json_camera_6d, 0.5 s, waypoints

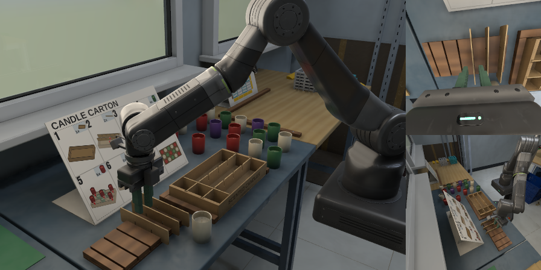R -148 175 894, -1 91 41, 57 -34 75, 24. Base. Camera 625, 1 -91 -41
{"arm": {"position": [-0.148, 0.175, 0.894], "rotation": [-0.823, -0.242, 0.515, 0.569, -0.337, 0.750], "gripper": 0.024}, "base": [0.000, 0.000, 0.000]}

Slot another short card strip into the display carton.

{"arm": {"position": [-0.148, 0.224, 0.915], "rotation": [-0.818, -0.244, 0.521, 0.576, -0.336, 0.745], "gripper": 0.024}, "base": [0.000, 0.000, 0.000]}
